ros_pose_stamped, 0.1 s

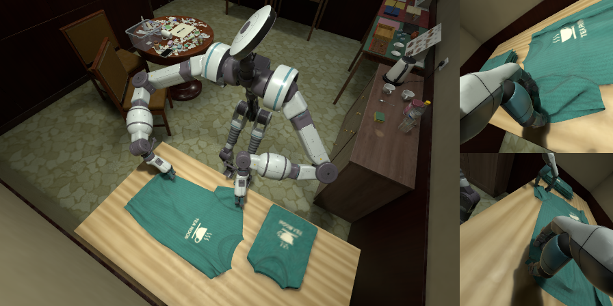R 595 -241 821, -1 -1 -100, 1 100 -1, 46, tips 21 25 153, 30 91 154, 6 91 154. L 499 212 822, -1 1 -100, -85 -53 0, 67, tips 21 -15 154, 30 -102 155, 6 -101 155. Base. Camera 985 370 2012, -51 -24 -83, -49 87 5
right_pose: {position: {x: 0.5949, y: -0.2413, z: 0.8213}, orientation: {x: -0.005, y: -1.000, z: 0.003, w: 0.003}}
right_gripper: {position: 0.0460}
right_thumb: {thumb_x: 0.0214, thumb_y: 0.0247, thumb_z: 0.1532}
right_index: {index_x: 0.0298, index_y: 0.0908, index_z: 0.1545}
right_middle: {middle_x: 0.0061, middle_y: 0.0914, middle_z: 0.1542}
left_pose: {position: {x: 0.4991, y: 0.2120, z: 0.8219}, orientation: {x: -0.874, y: 0.487, z: 0.005, w: 0.001}}
left_gripper: {position: 0.0666}
left_thumb: {thumb_x: 0.0215, thumb_y: -0.0145, thumb_z: 0.1536}
left_index: {index_x: 0.0301, index_y: -0.1016, index_z: 0.1548}
left_middle: {middle_x: 0.0061, middle_y: -0.1015, middle_z: 0.1547}
base: {forward: 0.0000, left: 0.0000, turn_left: 0.000}

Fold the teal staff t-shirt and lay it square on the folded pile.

right_pose: {position: {x: 0.5949, y: -0.2416, z: 0.8179}, orientation: {x: -0.005, y: -1.000, z: 0.005, w: 0.004}}
right_gripper: {position: 0.0466}
right_thumb: {thumb_x: 0.0215, thumb_y: 0.0248, thumb_z: 0.1533}
right_index: {index_x: 0.0298, index_y: 0.0915, index_z: 0.1546}
right_middle: {middle_x: 0.0051, middle_y: 0.0915, middle_z: 0.1542}
left_pose: {position: {x: 0.4994, y: 0.2121, z: 0.8187}, orientation: {x: -0.873, y: 0.487, z: 0.005, w: 0.002}}
left_thumb: {thumb_x: 0.0215, thumb_y: -0.0146, thumb_z: 0.1526}
left_index: {index_x: 0.0301, index_y: -0.1007, index_z: 0.1548}
left_middle: {middle_x: 0.0061, middle_y: -0.1012, middle_z: 0.1547}
base: {forward: 0.0000, left: 0.0002, turn_left: 0.000}
